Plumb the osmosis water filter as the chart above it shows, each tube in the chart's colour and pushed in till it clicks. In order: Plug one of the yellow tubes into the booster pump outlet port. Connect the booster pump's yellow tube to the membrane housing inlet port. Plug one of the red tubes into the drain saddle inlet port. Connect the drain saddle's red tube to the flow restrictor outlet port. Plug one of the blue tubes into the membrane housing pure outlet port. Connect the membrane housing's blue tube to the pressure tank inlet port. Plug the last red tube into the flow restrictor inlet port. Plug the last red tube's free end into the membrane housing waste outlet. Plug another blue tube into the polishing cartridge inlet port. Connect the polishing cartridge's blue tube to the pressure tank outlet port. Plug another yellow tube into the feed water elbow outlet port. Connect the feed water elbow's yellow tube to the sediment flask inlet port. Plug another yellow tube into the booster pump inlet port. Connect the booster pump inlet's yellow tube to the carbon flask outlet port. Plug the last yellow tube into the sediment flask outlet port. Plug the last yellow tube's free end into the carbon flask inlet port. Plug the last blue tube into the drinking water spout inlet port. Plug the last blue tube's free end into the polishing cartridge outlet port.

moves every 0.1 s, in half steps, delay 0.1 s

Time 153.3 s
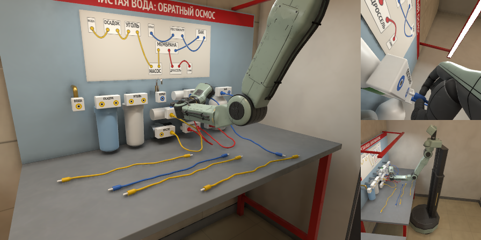C514 R540538545547537580537409520002t524540629i524568631m508554576r487552568e555532423

hold
R499500502
R497500505t499506497i501493497
R495500509
R495500509
hold
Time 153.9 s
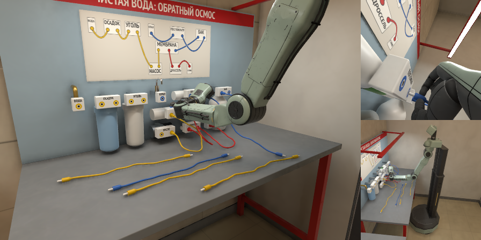C514 R539538546547537580537409520002t523540628i524568631m508554576r487552568e554531424

R496500503t501508497i502492496
Rt501509496i502491495
Rt501510496i502490495
Rt501512495i502488494
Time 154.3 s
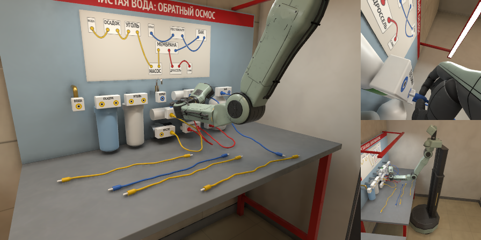C514 R539538546547537580537409520002t523540628i525568631m508554576r487552568e554531424

R500500500t501513494i502487493
R503500495
R504502493
R505500491t501508496i502491495r500500499
